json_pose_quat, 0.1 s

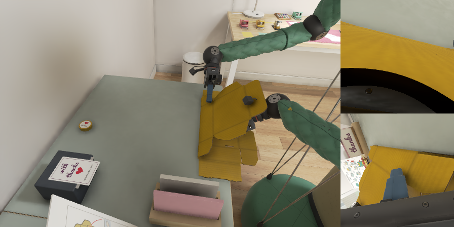R 566 -126 802, 0 84 -54, 1 -54 -84, 0. L 518 -17 768, 84 0 -54, 1 -100 0, 64. Base. Camera 637 595 1328, 10 -75 -65, -99 -14 2
{"right": {"position": [0.566, -0.126, 0.802], "rotation": [0.481, -0.876, -0.007, -0.002], "gripper": 0.000}, "left": {"position": [0.518, -0.017, 0.768], "rotation": [0.000, -0.879, -0.004, -0.477], "gripper": 0.064}, "base": [0.000, 0.000, 0.000]}

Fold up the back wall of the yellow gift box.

{"right": {"position": [0.569, -0.126, 0.801], "rotation": [0.481, -0.877, -0.007, 0.005]}, "left": {"position": [0.518, -0.016, 0.759], "rotation": [0.002, -0.884, -0.003, -0.468]}}
